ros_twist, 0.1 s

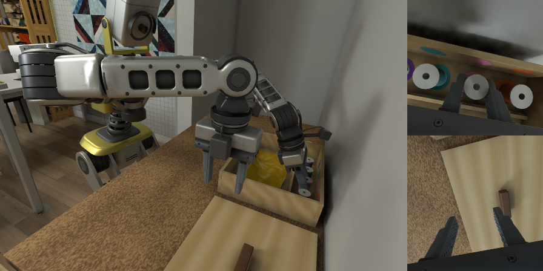R 546 -172 967, 0 0 -100, 98 17 0, 55. L 662 108 848, 46 9 -88, 17 -98 -1, 30. Base. Camera 714 -485 1241, -52 73 -44, 80 60 5

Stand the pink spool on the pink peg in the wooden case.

right_twist: {linear: {x: 0.000, y: 0.000, z: 0.000}, angular: {x: 0.00, y: 0.00, z: 0.00}}
right_gripper: {position: 0.055}
left_twist: {linear: {x: 0.001, y: 0.002, z: -0.005}, angular: {x: 0.00, y: 0.00, z: 0.00}}
left_gripper: {position: 0.024}
cmd_vel: {linear: {x: 0.000, y: 0.000}, angular: {z: 0.00}}
